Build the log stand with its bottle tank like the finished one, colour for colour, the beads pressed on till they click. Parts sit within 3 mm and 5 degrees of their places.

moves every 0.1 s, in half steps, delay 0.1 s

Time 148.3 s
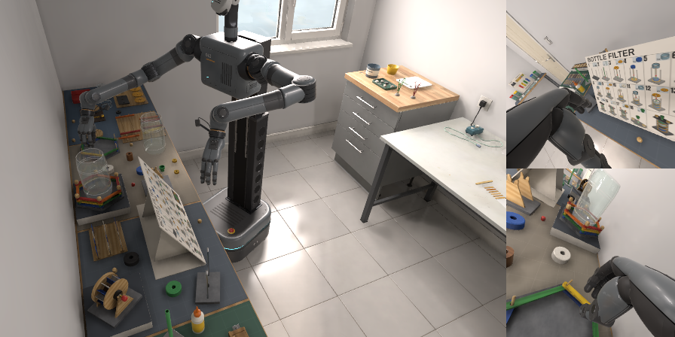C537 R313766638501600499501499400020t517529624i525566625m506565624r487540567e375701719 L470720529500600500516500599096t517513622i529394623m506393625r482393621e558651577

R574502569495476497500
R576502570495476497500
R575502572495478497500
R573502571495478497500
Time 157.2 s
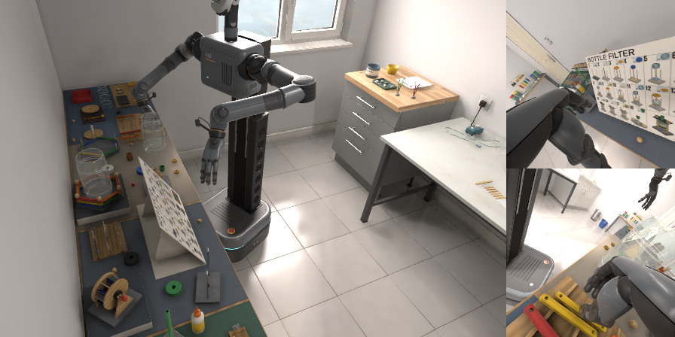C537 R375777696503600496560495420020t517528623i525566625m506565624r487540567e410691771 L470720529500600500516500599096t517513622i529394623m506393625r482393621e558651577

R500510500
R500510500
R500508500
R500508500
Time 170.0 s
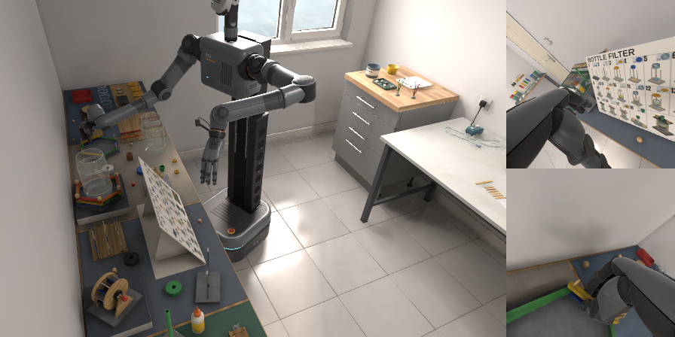C537 R293779661499600499418500557004t517536623i524557625m506556624r486543556e391716693 L469720529500600500516500599096t517513622i529394623m506393625r482393621e558651577

hold
hold
Rt502518493i499489495m500492496
Rt500501500i500499500m500499500
Rt500499500i500501500m500501500
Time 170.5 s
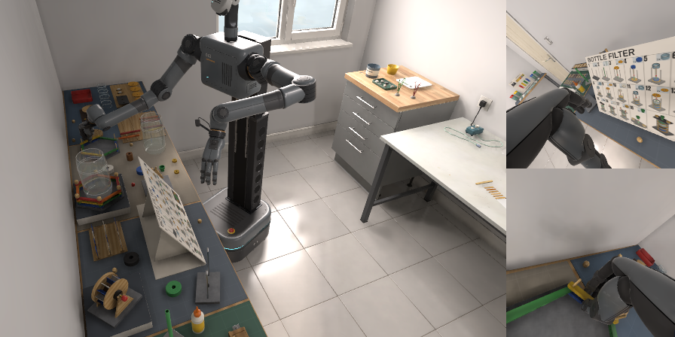C537 R293779661499600499418500557005t517536623i524557625m506556624r486543556e391716693 L470720529500600500516500599096t517513622i529394623m506393625r482393621e558651577

Rt500499500i500502500m500502500
Rt500499500i500502500m500502500
Rt500498500i500502500m500503500
Rt500494500i501506500m500506500r500498504
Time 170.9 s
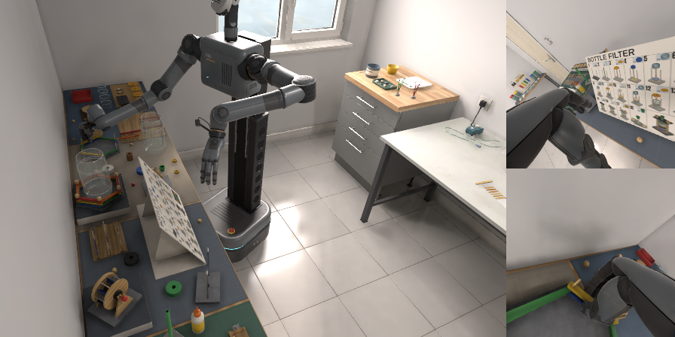C537 R293779661499600499418500557010t517533623i525559625m506559624r486543556e391716693 L469720529500600500516500599096t517513622i529394623m506393625r482393621e558651577

Rt500495500r500497506
Rt500498500r500498507
Rr500499506
Rr500500504
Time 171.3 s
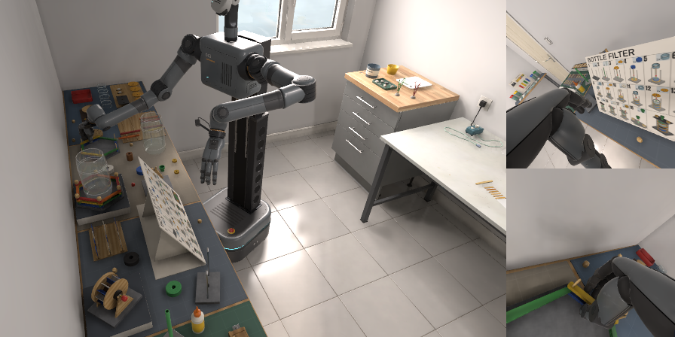C537 R293779662499600499418500557020t517528623i525565625m506564624r487540562e391716693 L469720529500600500516500599096t517513622i529394623m506393625r482393621e558651577

hold
R500492500r500500501
R500476500r500500501
R506456502500494500500
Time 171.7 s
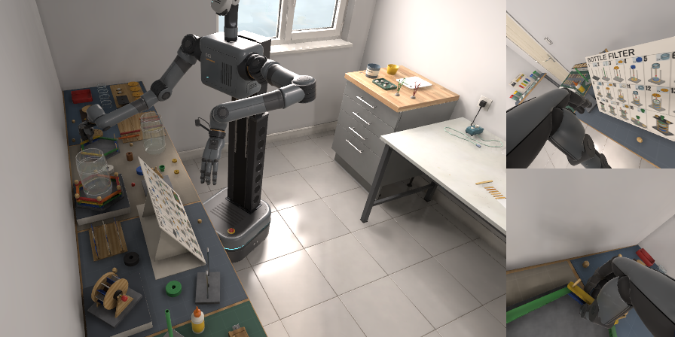C537 R293779661499600499418500557020t517529623i525565625m506565624r487540566e391716693 L469720529500600500516500599096t517513622i529394623m506393625r482393621e558651577

R515436507500486500500
R525438514500478500500e523524553
R531460518500468500500
R535482520503464499500
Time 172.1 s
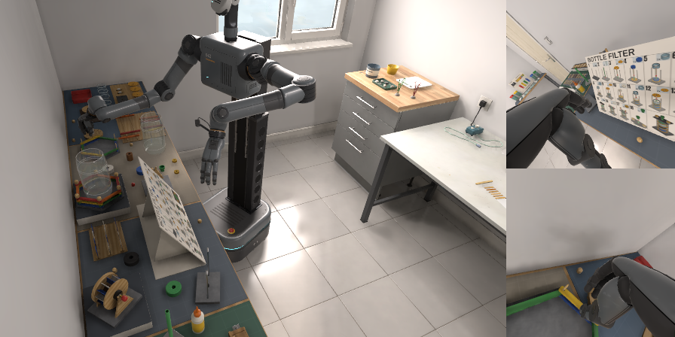C537 R296767663499600499413500549020t517529623i525565625m506565624r487540567e394720700 L469720529500600500516500599096t517513622i529394623m506393625r482393621e558650577

R535494520500462500500
R535500520500462500500
R535500520500464500500
R537500519500464500500
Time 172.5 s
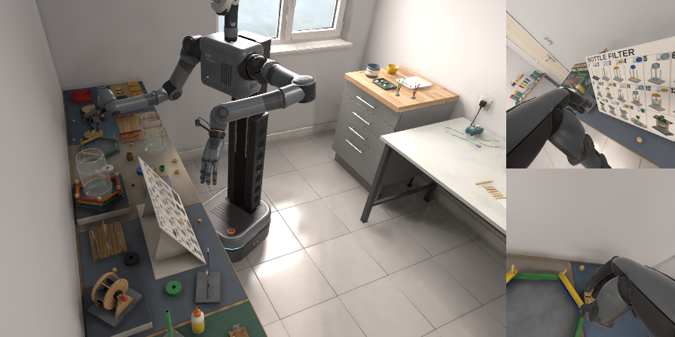C537 R304765667499600499403499523020t517529623i525565625m506565624r487540567e402724714 L469720529500600500516500599096t517513622i529394623m506393625r482393621e558650577

R536500521500462500500
R535500520501462498500
R535500520501464498500
R536500518500464500500
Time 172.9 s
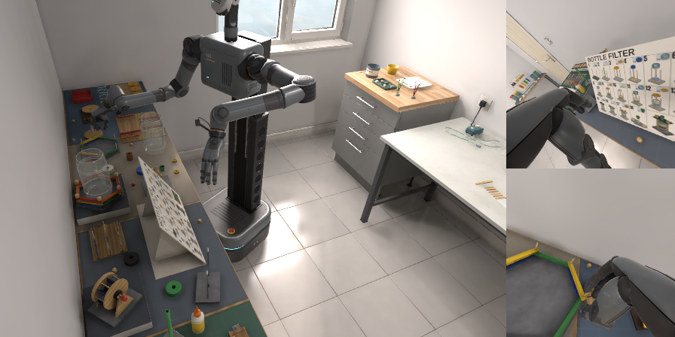C537 R312765671499600499400499494020t517529623i525565625m506565624r487540567e409725726 L470720529500600500516500599096t517513622i529394623m506393625r482393621e558650577

R537500519498464499500
R536500521498464499500e516482563
R535500520500462500500
R536500518500462500500
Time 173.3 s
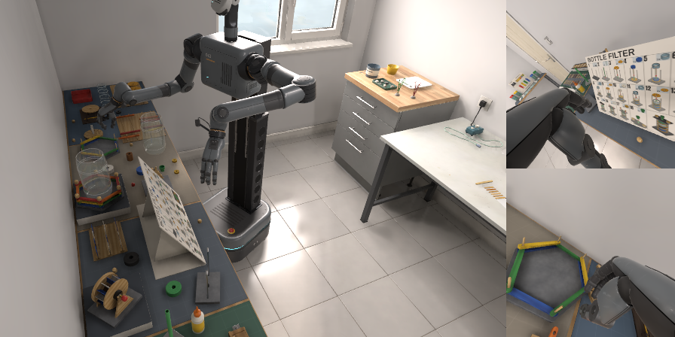C537 R320765676499600499405499467020t517529623i525565625m506565624r487540567e414723739 L470720529500600500516500599096t517513622i529394623m506393625r482393621e558651577

R536500518501464498500
R536500518501464498500
R535500520500462500500
R536500521500462500500
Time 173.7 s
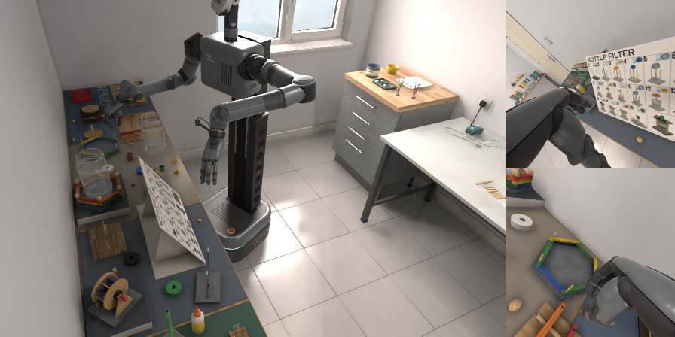C537 R328765680500600500418500442020t517529623i525565625m506565624r487540567e416717751 L469720529500600500516500599096t517513622i529394623m506393625r482393621e558651577

R536500521500464500500
R535500520498464499500
R536500518499464497500
R536500518501462498500
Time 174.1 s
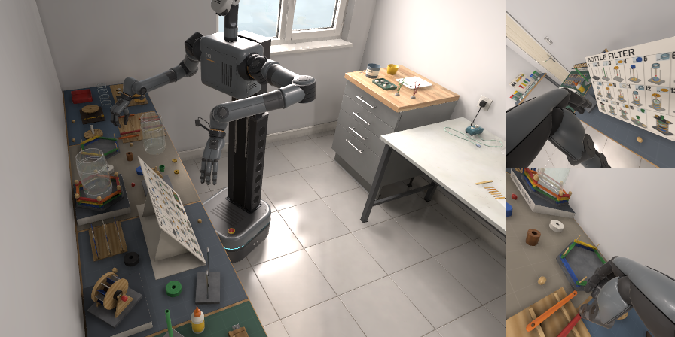C537 R336765684499600499438499422020t517529623i525565625m506565624r487540567e417708762 L470720529500600500516500599096t517513622i529394623m506393625r482393621e558651577

R535500520500462500500
R536498518500464500500
R536500518501464498500
R535500520501462498500
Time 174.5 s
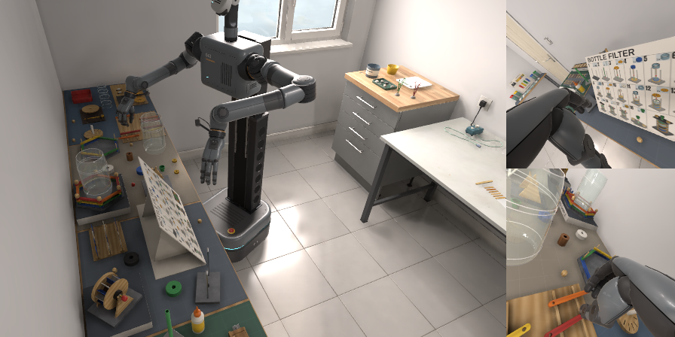C537 R344765688500600499462499408020t517529623i525565625m506565624r487540567e416699769 L469720529500600500516500599096t517513622i529394623m506393625r482393621e558651577

R536500518500462500500
R537500519500462500500
R537500519501464498500
R536500521501464498500
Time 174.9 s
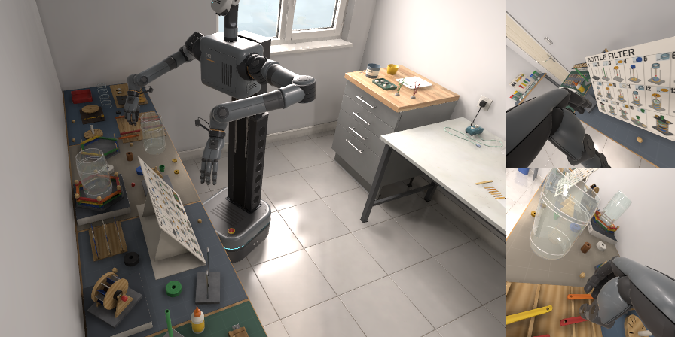C537 R352765693500600499490499401020t517529623i525565625m506565624r487540567e416692773 L469720529500600500516500599096t517513622i529394623m506393625r482393621e558651577

R535500520500462500500
R536502518500462500500
R536500518501464498500
R536500518501464498500
